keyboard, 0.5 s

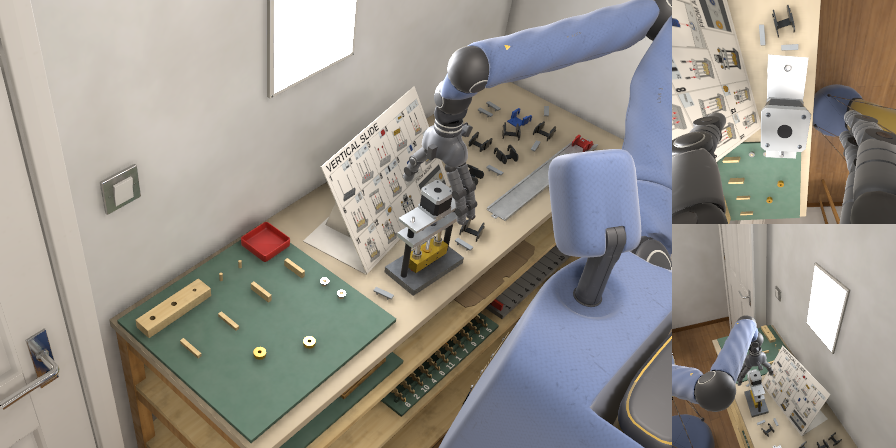R 299 1239 1441, 1 100 -1, 67 -2 -75, 152, tips 0 -90 177, 15 90 178, -15 91 178. Base. Camera 2334, 4 68 73, 100 -6 0

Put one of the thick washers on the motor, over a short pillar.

> a13 r31 s7 e2 x20 thumb 0 14 0 index 0 -15 0 middle 0 -16 0
